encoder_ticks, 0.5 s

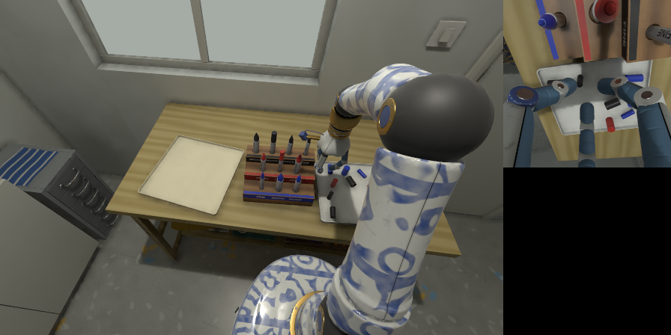R joints 1 24 -1 105 1 52 33, 505 -15 165, 0 0 -100, 81 -59 0, 28, tips 0 -22 147, 19 11 147, -19 11 147. Torso joints 534. Base. Camera 14 161 751, 61 8 -79, 13 -99 0
2058,2317,2032,3238,2057,2635,2427,28,0,-22,147,19,11,147,-19,11,147,534,0,0,2048

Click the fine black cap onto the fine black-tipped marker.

2132,2379,2024,3323,2071,2490,2332,28,0,-22,147,19,11,147,-19,11,147,534,0,0,2048
